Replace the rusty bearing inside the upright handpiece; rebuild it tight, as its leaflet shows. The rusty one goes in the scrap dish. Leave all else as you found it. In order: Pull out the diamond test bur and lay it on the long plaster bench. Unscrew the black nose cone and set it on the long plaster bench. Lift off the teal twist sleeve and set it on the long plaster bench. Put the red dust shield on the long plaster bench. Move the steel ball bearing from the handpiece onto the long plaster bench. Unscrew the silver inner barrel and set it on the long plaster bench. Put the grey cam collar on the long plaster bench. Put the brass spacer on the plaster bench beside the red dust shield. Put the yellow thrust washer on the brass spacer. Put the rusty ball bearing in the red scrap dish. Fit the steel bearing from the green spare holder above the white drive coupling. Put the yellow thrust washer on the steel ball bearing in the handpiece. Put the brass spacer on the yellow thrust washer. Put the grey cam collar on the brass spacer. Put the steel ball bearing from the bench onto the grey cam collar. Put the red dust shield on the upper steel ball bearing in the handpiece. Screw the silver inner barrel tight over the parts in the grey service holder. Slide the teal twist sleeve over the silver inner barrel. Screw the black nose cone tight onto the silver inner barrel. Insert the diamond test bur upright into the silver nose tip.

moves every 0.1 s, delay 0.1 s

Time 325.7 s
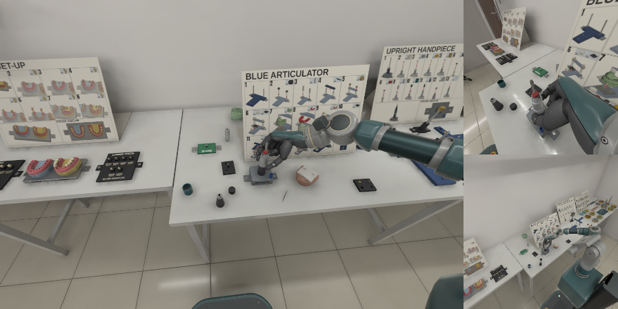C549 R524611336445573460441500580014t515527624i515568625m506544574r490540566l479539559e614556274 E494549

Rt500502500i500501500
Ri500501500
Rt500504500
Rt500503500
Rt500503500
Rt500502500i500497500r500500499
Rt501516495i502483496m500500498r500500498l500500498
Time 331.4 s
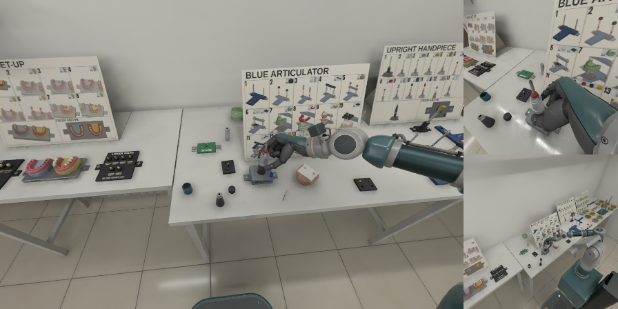C549 R524610336436573476466501594018t515523624i515571626m507543575r490540566l479539559e618555267 E494549

R497499500501481500500
R498499499500487500500
R499499499500494500500
hold
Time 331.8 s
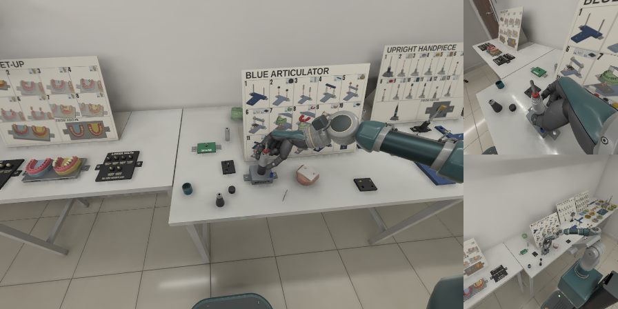C549 R524610336445573460442500581018t515524625i515571626m507543575r490540566l479539559e615557274 E494549

hold
Rt500505500i500493500
hold
Rt500505500i500492500
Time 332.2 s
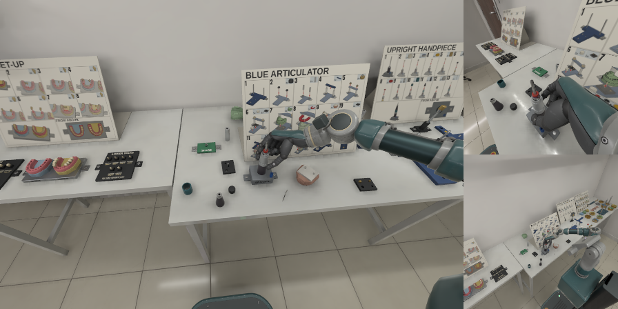C549 R524610336445573460441500581015t515526625i515568626m507543575r490540566l479539559e615557274 E494549

Rt500505500i500498499
Rt501508498i502488497m499500499
Rt503527490i506470488m500500497r500500498l500501498
Rt505541479i509455476r500500497l501500497
Rt506546473i511452469m500500497
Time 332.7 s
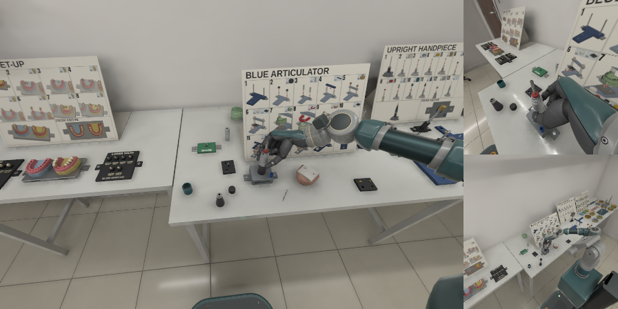C549 R524610336445573460441500581010t515530624i515566626m506544573r490540565l478539558e615557274 E494549

R499499498500505500500t506546473i511451469m500500497r500500497l501501497
R500499497500516500500t506545474m500500497r500500497l501501498
R500499497500523500500m500500497l500500498
R500499498500523500500t507543475m500500497r500500497l500500498
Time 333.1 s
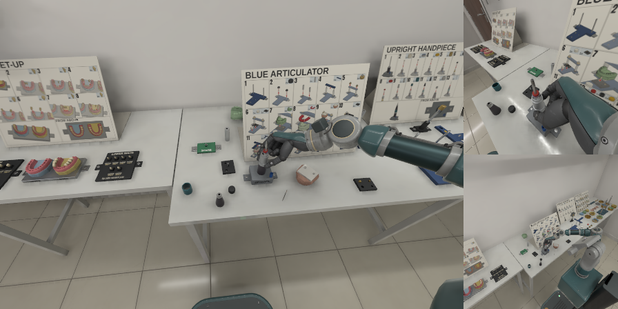C549 R524610335440573468454501589007t513533623i515568626m507544569r490540561l479540555e616557271 E494549

R500499500500521500500t509541477i511448468m500500497l500500498
R500499501501516500500
R500499501501509500500t512540477i510447467m500500497r500501498l500501498
R501499503
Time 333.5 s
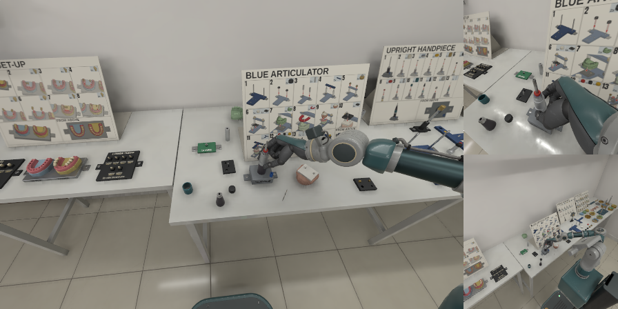C549 R523610335434573484478501597006t511534623i516568626m507544566r490540558l479540553e619555265 E494549

hold
Rt512540477i510448468m500501498r500501499l500501499
R502499502501505500500
R502499501501511500500
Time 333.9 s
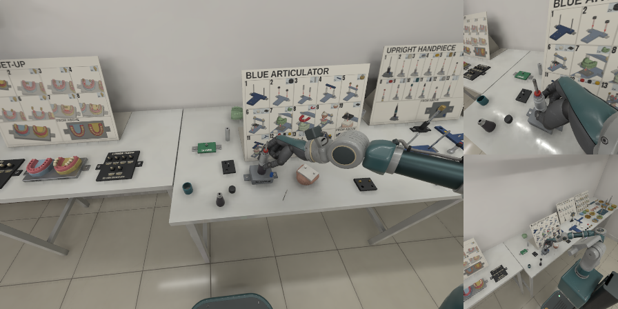C549 R523610335433573485480501598007t512534623i516568626m507544563r490542557l478541551e619555264 E494549

R501499501501514500500t512540476i510448468r499501499
R502498502501510500500
hold
Rt514539477i510448468
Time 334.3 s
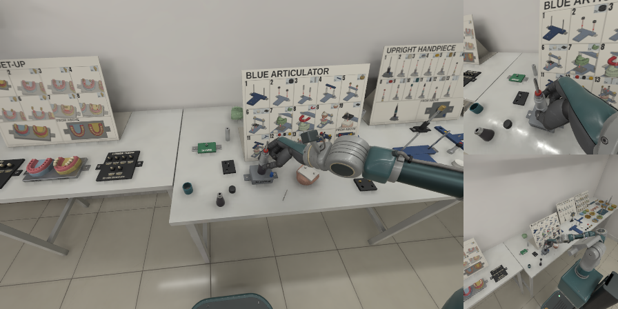C549 R523610335432573493491501600006t512535622i516568626m507545563r490542556l478542551e620555263 E494549

hold
Rt502526488i506465484
Rt493501500i501494499
R509497502t493492502i500507501
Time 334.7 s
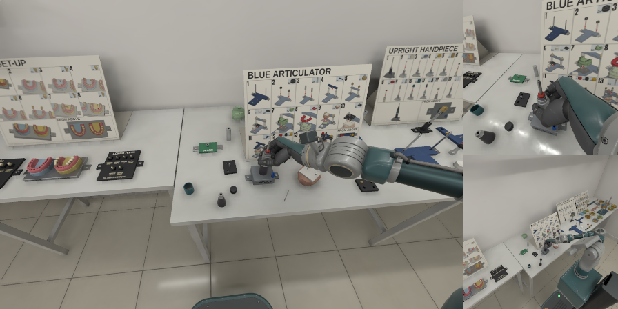C549 R523610335432573494491500600000t524542620i516560624m507545563r490542556l478542551e621555263 E494549

Rt493492502i500507501
R507499501t493494501i500505500
Rt494497500i500503500
Rt495492500i500506500m500499503r500499502l500499501
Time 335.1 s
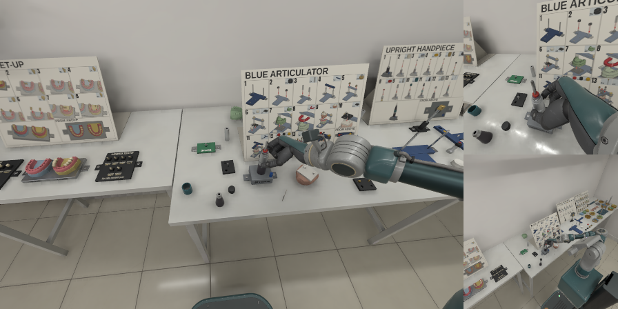C549 R524610336432573495493500600012t518530623i516570626m507545563r490542556l478542551e620555262 E494549

Rt496489500i499508499m500499506r501497503l501497503
Rt496488501i499506500m500500507r500498506l501498505
Rt499498501i499499500m500500509r500499508l501499508
Rt500503501l500500506
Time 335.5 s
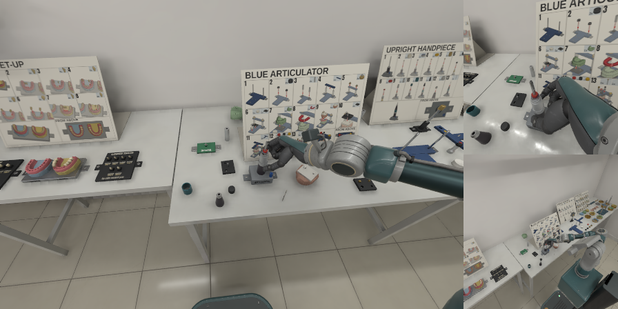C549 R524610336432573495493500600026t514519624i515576625m507544570r490540562l479539556e620555262 E494549

Ri500495500
Ri500498500
Rt501514497i501486497m500500499r500500499l500500499
Rt501500500i500498500m499500500r500500501l501500500
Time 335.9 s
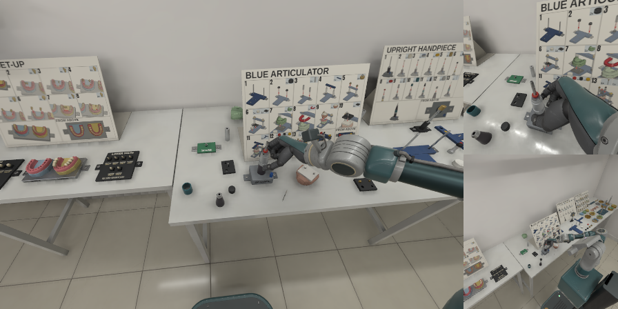C549 R524610336432573495493500600016t515526624i515570625m507544574r490540565l478539559e620555262 E494549

Rt500498500
R499500499500497500500t500495501m500500501r500500501
R499500499500494500500
R498500500500491500500
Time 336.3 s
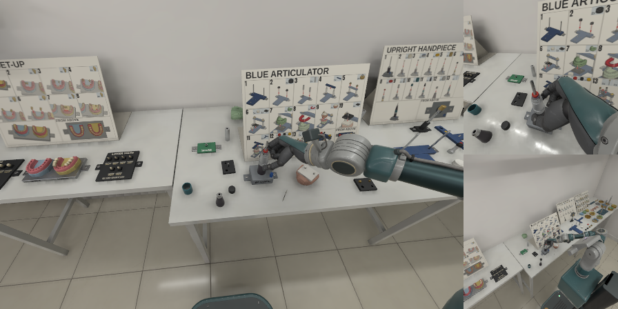C549 R524610336432573493490500599017t515524624i515570625m506544574r490540566l479539560e620555262 E494549

R498500501500488500500
R499500501500486500500
R499499501501485500500
R498499500501485500500
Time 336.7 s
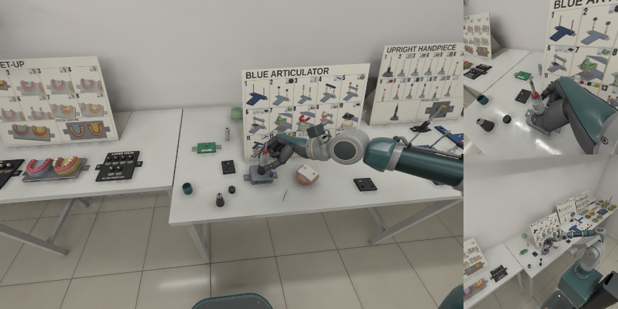C549 R524610336435573481472501596018t515523625i515570625m507543574r490540566l479539560e619554265 E494549

R497499500500485500500
R498499500500485500500
R498499500500485500500
R498499500500487500500e495500513
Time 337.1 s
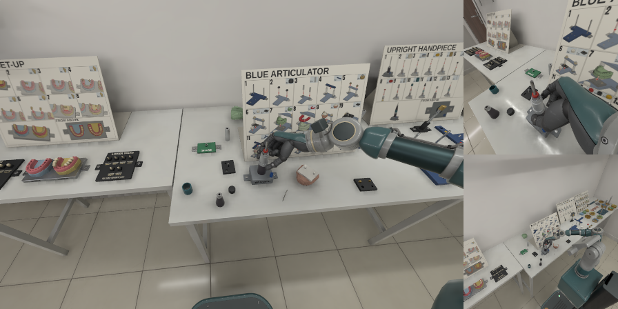C549 R524610336440573467452500588018t515523625i515570625m507543574r490540566l479539560e617556270 E494549

R498500500500490500500
R499499500501494500500
hold
hold
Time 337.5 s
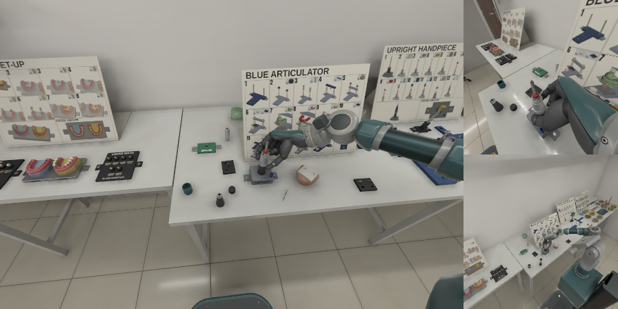C549 R524610336445573460441500581018t515523625i515570625m507543574r490540566l479539560e615556274 E494549

Rt500503500i499499500
Rt500507500i500494500
Ri500490500
Rt500506500i500495500
Rt500504499i500496499
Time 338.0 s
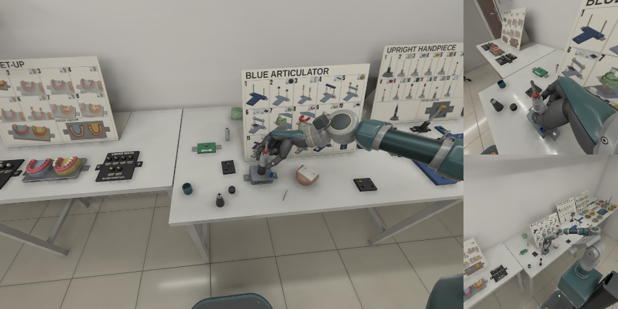C549 R524610336445573460441500581012t515528625i515567626m507543574r490540566l479539560e614556274 E494549

Rt502524491i504477491m500500498r500501498l500500498
Rt505540480i508461480m500500497r500500497
Rt507547473i510455472r500500497l500500497
Rm500500497r500500497
R501500499500509499500t507546474i510454472m500500497r500500497l501501497
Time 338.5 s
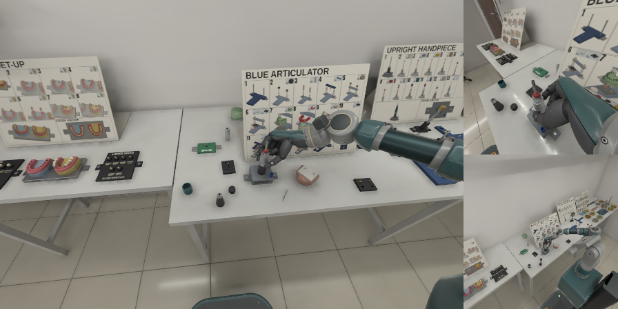C549 R523610336445573460441500581008t515531624i515566625m507544572r490540563l479539557e615556274 E494549

R502500499500522499500t507545474m500500497r500500497
R502500498500525500500i510453472m500500497r500500497l501501498
R500500498500522500500t508544475i510452471m500500497r500501497l500500498
R500500500500519500500
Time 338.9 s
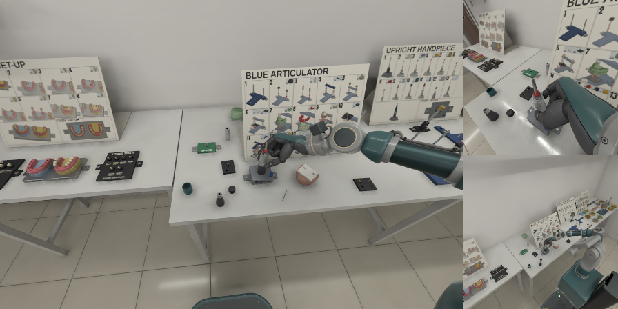C549 R524610336437573475464501593007t511534623i516568625m507544568r490540560l479540554e618555268 E494549

R501500501501517500500t511541476m500500497r500501497l500500498
R502499501501511500500
hold
Rm500501498r499501499l500501499
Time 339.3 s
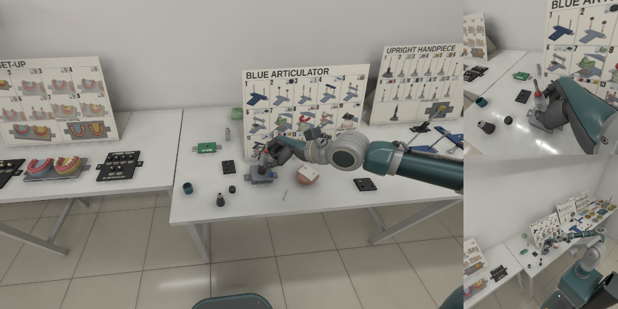C549 R523610335433573487481501598006t511534622i516568625m507544565r490541557l479540552e619554264 E494549

hold
R502499503501502500500
R502500502501508500500
R503500501501513500500
R503499502501511500500
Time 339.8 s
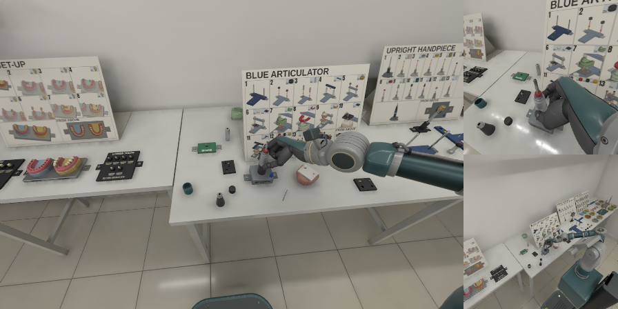C549 R523610335433573491487501599006t511535622i516568625m507545563r490542556l478541551e620554263 E494549

Rt514540477r500501499l500501499
hold
Rt505540475i509455473
Rt499529483i507464481
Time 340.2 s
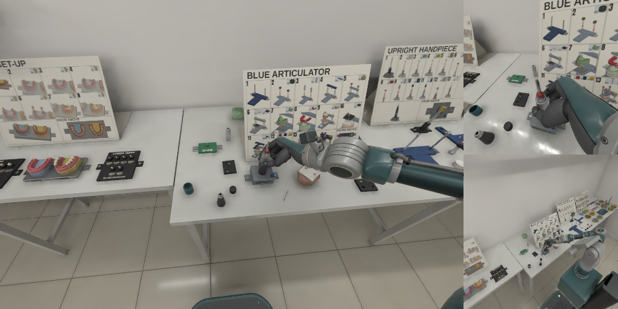C549 R523610335432573495493500600000t524541621i516562624m507545563r490543556l478542551e620555263 E494549

R509498501t498508497i502488496
R510498502t499494502i499505501
Rt499494502
R508498501t498495501i499504500
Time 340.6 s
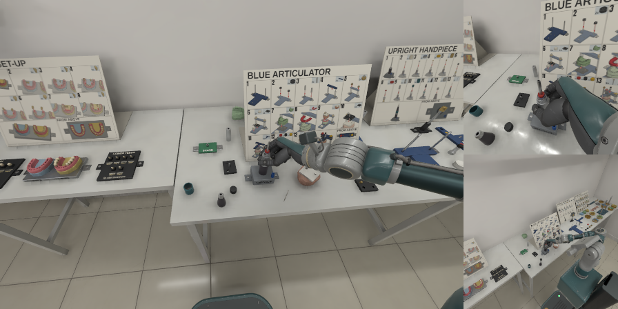C549 R523610335432573495493500600000t524540621i517562625m507545563r490543556l478542550e621555263 E494549

Rt497498500i500501499
Rt496496499i500502499m500500501r500499501l500499501
Rt493488501i500507500m500499505r500497503l501497503
Rt491487501i499507500m500499507r500498506l501498505
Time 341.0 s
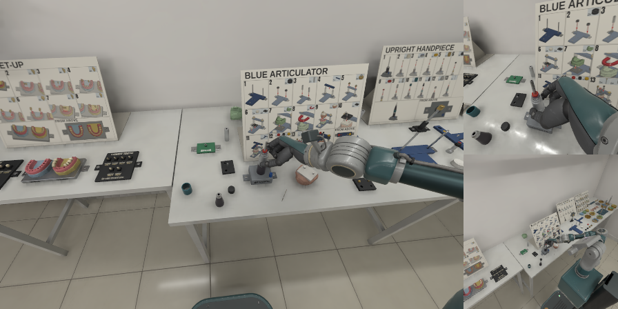C549 R524610336432573496494500600010t524532623i516570625m507545563r490542556l478542551e620555262 E494549

R499499499t491486501i499507501m500499507l501499503
R499495500500497497500t496495501i499502501m500500506l500500502
R498485501501490489500i500498500r500500502l500500503
R497478501503481483500t501502500m499500503r500500502
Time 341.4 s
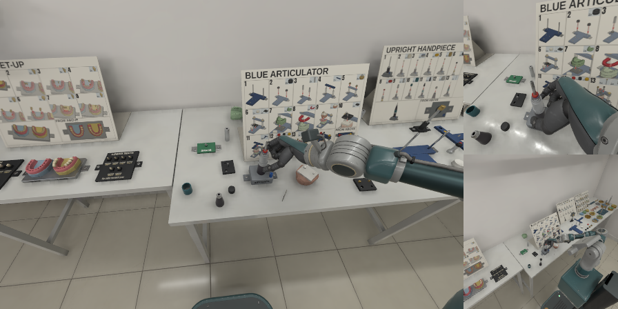C549 R524609336433574495493500600028t514518624i515577625m507543571r490540561l478540555e620554262 E494549

R495476501505473482500r500500502
R495476501506469483500r500500502l501500502
R495476500508466483500r500500502
R495475498511463483500r500500502
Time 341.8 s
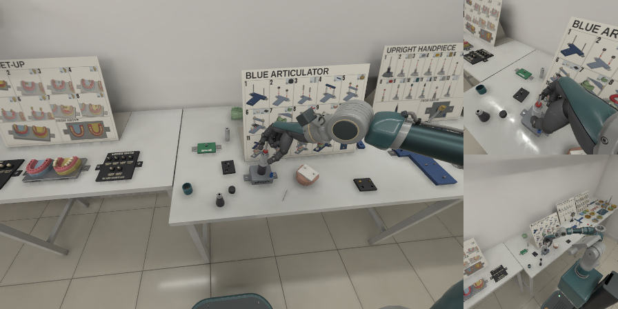C549 R524599336462590480453500588024t515520624i515574625m506543574r490540564l478540558e615547272 E494549

R495474497514462485500r500500502l500499501
R495474497515464487500e489485515
R496475497517470488500
R497477497517477490500
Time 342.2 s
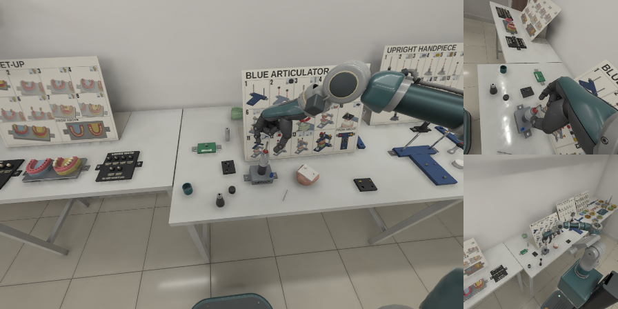C549 R523589336489598485417500556024t515520624i515574625m506543574r490540566l478539559e611542278 E494549

R498486497510487495500
R499495498503496498500
hold
hold
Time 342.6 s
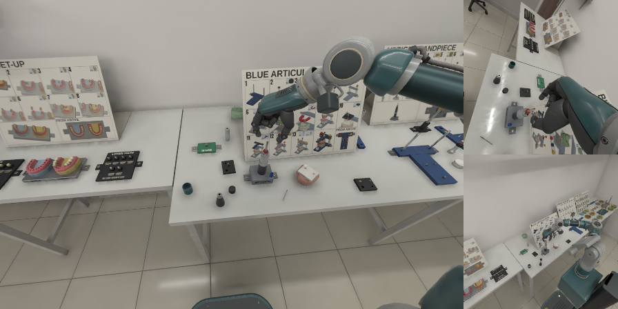C549 R523583336500600500407500537024t515520624i515574625m506543574r490540566l478539560e610540279 E494549

hold
Rt500496501i500505501m500500504
Rt500487502i502512502m499503520
Rt500476501i503523501m499523542
Rt500473498i505522499m500555545
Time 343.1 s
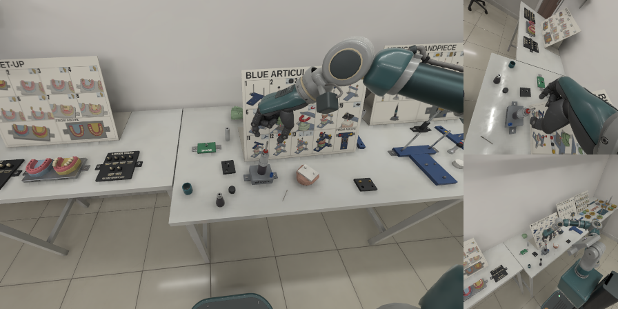C549 R523583336500600499407501537036t515512626i516583627m505543586r490540566l478539560e610539279 E494549

Rt500480497i503518497m501554530
Ri505510498m501541510
Rm501519501
hold
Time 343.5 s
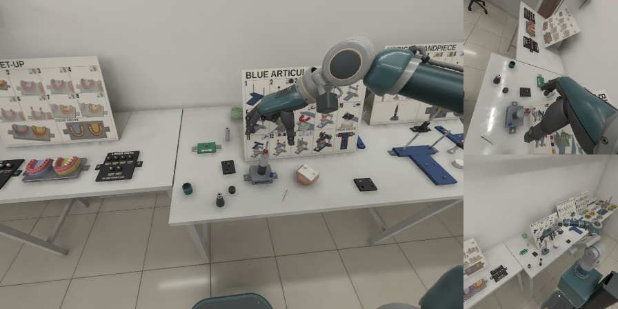C549 R523583336500600499407501537096t515488623i522605624m506601626r490540566l478539560e610539279 E494549

Rt500503501i501494501m500496500
R494501498501499500500t500508501i500488501m500489499
R487502496501498501500t500511502i500486501
R475502494500495501500t500511501i500488500m500489500
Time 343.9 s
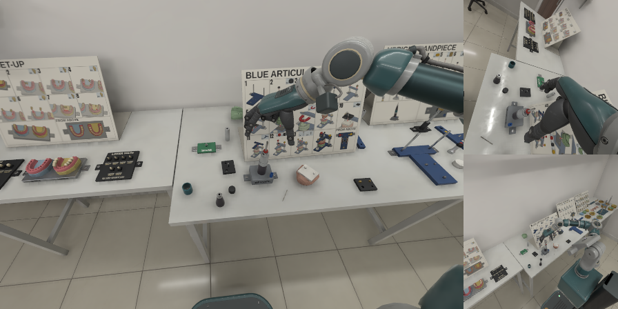C549 R522584335500600500407500536089t515493624i523597625m506598625r490540566l478539560e609539280 E494549

R464503491500493501500t500512500i500488500m500488500
R458509490501492501500t500510500i500489500m500488500e481494523
R458516490501492501500t500509500i500488500m500488500e479496524
R458518490500492501500t500510500i500489500m500488500e478499525
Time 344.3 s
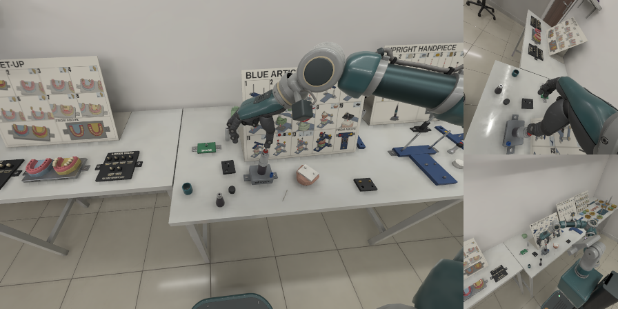C549 R509586333499600500404499528064t515505625i523584625m506586625r490540566l478539560e604538287 E494549

R458517490500492501500t500509500i500495500m500490500e475501526
R458517490500492501500t500509500i500496500m500495500e472502526
R458518490501492501500t500502500i500497500e471504525
R458520490501492502500t501518497i499488498m500490498r500500498l501501498e469506524
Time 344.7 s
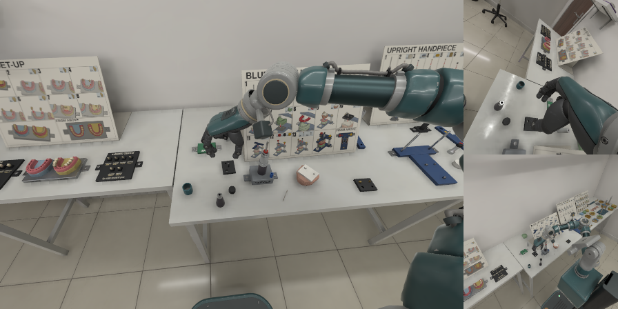C549 R489595328498600500401498515042t515517625i523574625m506573625r490540566l478539560e589537301 E494549

R459522489500492502500t500503500i500499500m500499500r501500500l501500500e468509523
R459525490500492502500t501510498i500497499m500495499r500500499e466511522
R461528491501492501500t500495501i501506501m500504501r500500501l500500501
R471527493501494501500
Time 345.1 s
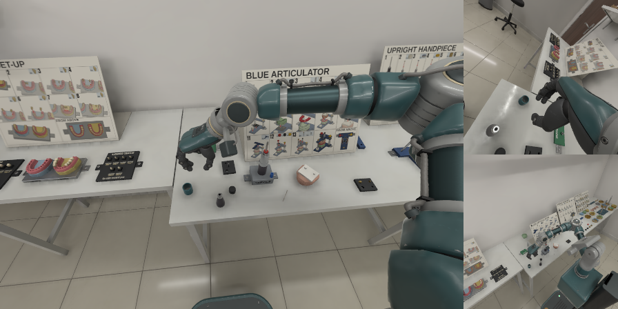C549 R473604325496600500400496504030t515524624i523569625m506570625r490540566l479539559e578540309 E494549

R483524495500497501500
R493519497i500501500m500502500
R497515498
R499512499
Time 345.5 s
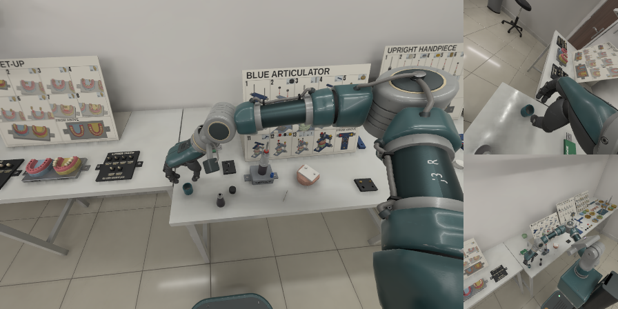C549 R465614323495600500400495498035t515521625i524572625m506572625r490540566l479539560e569546313 E494549

R499509499
hold
R500501499
hold
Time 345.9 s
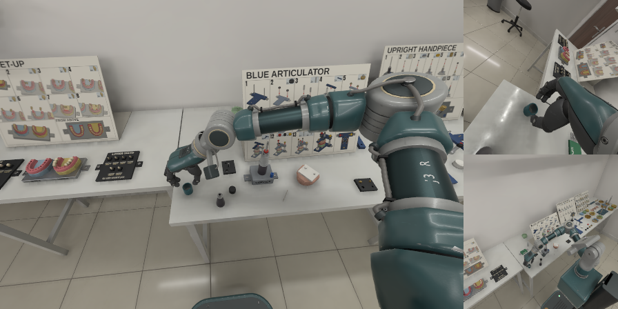C549 R465618323495600500400495498036t515521625i524572625m506573625r490540566l479539560e569548314 E494549

hold
R499503499
R499506498
R499507498
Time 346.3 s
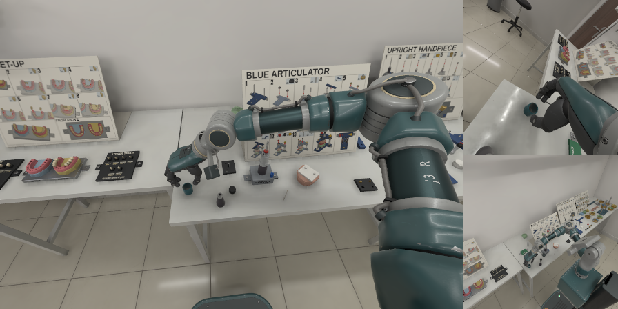C549 R465619323495600500400495498036t515521625i524572625m506573625r490540566l479539560e569549314 E494549

R499506498e497501501
R499506499
R499506499
R499507499
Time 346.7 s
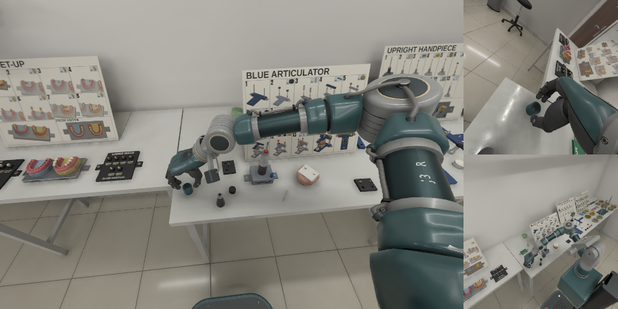C549 R465621322495600500400495498036t515521625i524572625m506573625r490540566l479539560e568549314 E494549

R499507499
R499506499
R500505499t500504500i500497500m500498500
R500503499t500506500i500495500m500496500
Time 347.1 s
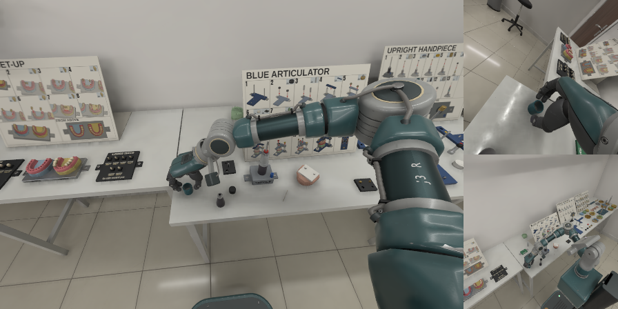C549 R465624322495600500400495498036t515521625i524572625m506573625r490540566l479539560e568551314 E494549

R499502499t500506500m500496500
Rt500505500i500495500m500496500
Rt500505500i500495500m500496500
Rt500502500i500495500m500496500
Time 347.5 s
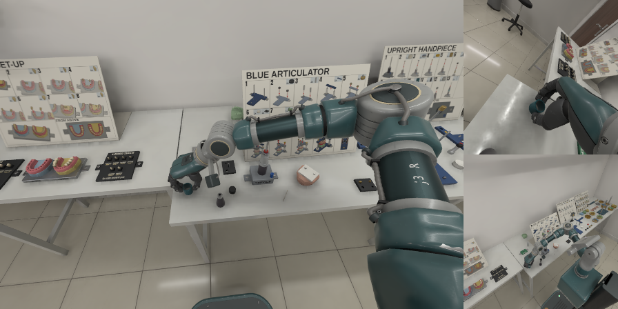C549 R465626322495600500400495498026t515527625i524567625m506569625r490540566l479539560e568551314 E494549

Rt500500499i500501500m500496501
Rm500495500
Rt500508498i500496499m500499499
Rt501514497i499492498m500497498r500500497l500500498
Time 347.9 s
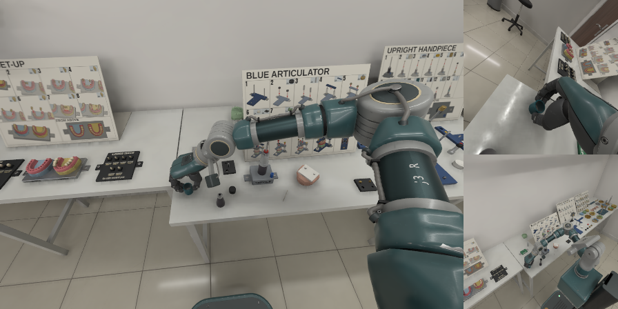C549 R465625322495600500400495498024t515526624i524567626m506564626r490540566l479539560e568551314 E494549

R500498499t501512498i499493499m500499498l501500497
R500496499t501511498m500496499r500500497
R499493499i499493498m500495498r500500497l501501497
R499490498r500500497
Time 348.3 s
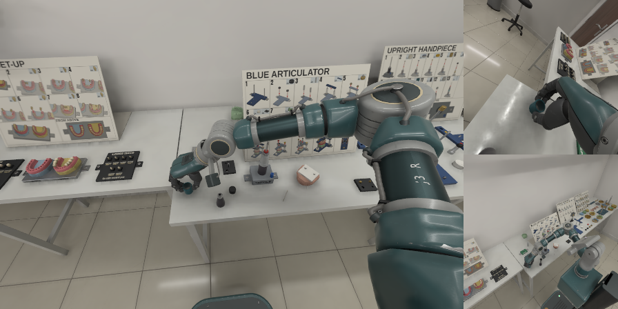C549 R465625322495600500400495498022t515529624i524566626m506566625r490540563l479539557e568551314 E494549

R499487498l500500498
R500483499t501511497r500500497l500500498
R506479501500501500500e507489496
R513475502500502500500t502512497i499494499m500496499r500501497l500501498e516485492
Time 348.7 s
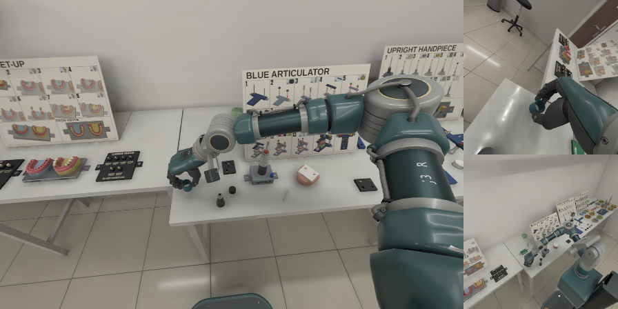C549 R465619322495600500400495498021t515528625i524565625m506565625r490540560l479540554e569549314 E494549

R522471503500504500500
R530468505500506500500
R536467507500507500500i499493498r500501498l500501498
R538468508500508500500
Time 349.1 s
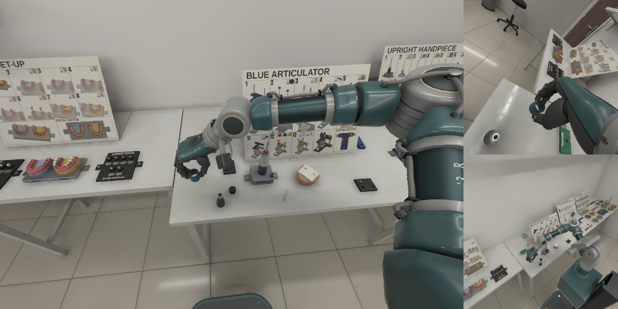C549 R474607324495600500400495504021t515529625i524566626m506565625r490541558l479541552e579542308 E494549

R540470508500508499500t502513497i499492498m500495498r499501499e535489473
R541471508500508499500t502515496i499492498m500494498r499502499
R542472508500508499500i498491498
R542473508500509500500
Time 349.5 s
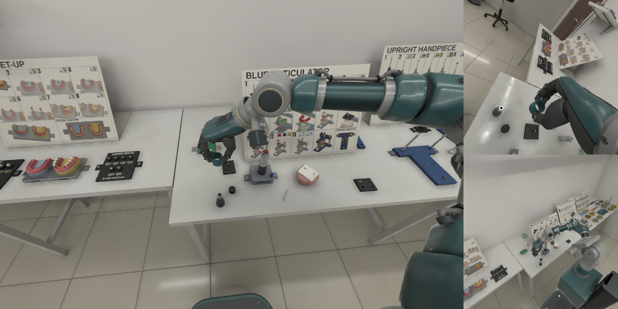C549 R492594328495600501401494516021t515529625i524565626m506565625r490542556l478541551e594538297 E494549

R543474508500509500500
R542476508499508499500i499491497e524500471
R539480508499508499500e519499474
R533485507500507499500
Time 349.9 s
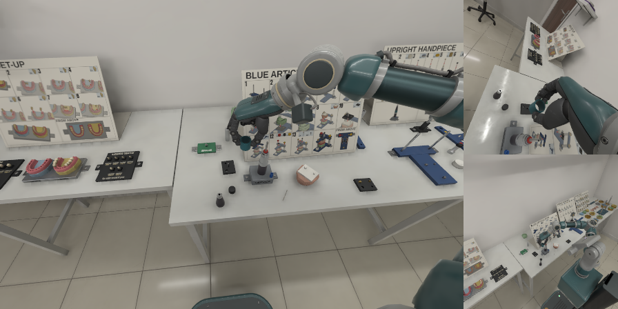C549 R510583332494600502404494529021t515529625i524565626m506565625r490543556l478542551e606539284 E494549

R526492506500505499500
R518498504500504499500
R509504501
R502509499
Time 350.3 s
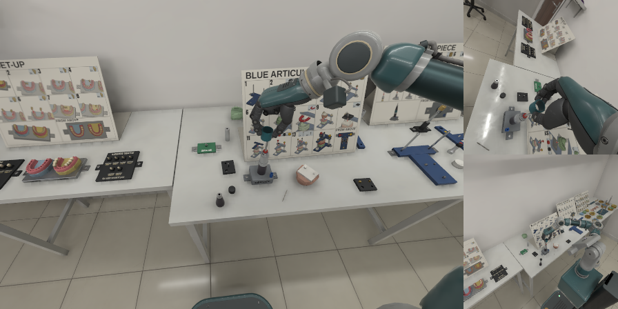C549 R522579335495600502407495537021t515529625i524565626m506565625r490543556l478542551e611540277 E494549

R499514499
R499517499
R499518499
R499518499
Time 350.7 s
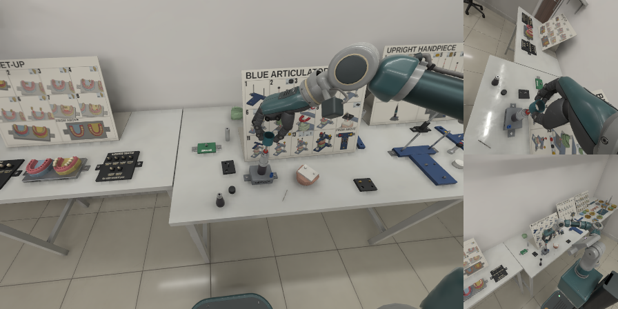C549 R523584335496600502407495537021t515529625i524565626m506565625r490543556l478542551e612542277 E494549

R499515499
R499513499
R499509499
R499507499
